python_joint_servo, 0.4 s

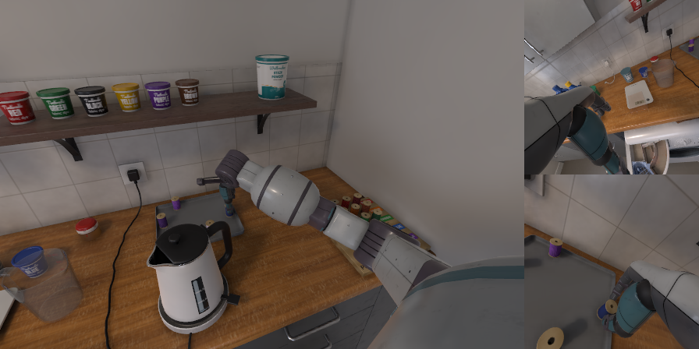R joints 46 45 -29 96 25 -84 52, 756 -421 55, 0 0 -100, 87 -49 0, 18, tips 21 31 153, 23 85 155, 9 54 93. L joints 9 66 34 134 72 -98 29, 447 455 326, 0 0 -100, -100 0 0, 119, tips 21 14 152, 30 -130 154, 6 -130 154. Torso joints 553. Base. Head -39 32. Camera 119 -57 631, 66 -54 -52, -64 -77 0
right.servo_j([0.797, 0.793, -0.507, 1.673, 0.445, -1.459, 0.911])
right.gripper.move(0.018)
right.move_thumb(0.021, 0.031, 0.153)
right.move_index(0.023, 0.085, 0.155)
right.move_middle(0.009, 0.054, 0.093)
left.servo_j([0.157, 1.154, 0.600, 2.346, 1.258, -1.714, 0.502])
left.gripper.move(0.119)
left.move_thumb(0.021, 0.014, 0.152)
left.move_index(0.030, -0.130, 0.154)
left.move_middle(0.006, -0.130, 0.154)
torso.move(0.553)
base.move(0.000, 0.000, 0.000)
head.move(-0.689, 0.551)

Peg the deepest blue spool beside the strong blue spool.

right.servo_j([0.799, 0.789, -0.508, 1.672, 0.439, -1.465, 0.918])
right.gripper.move(0.009)
right.move_thumb(0.021, 0.037, 0.153)
right.move_index(0.024, 0.076, 0.155)
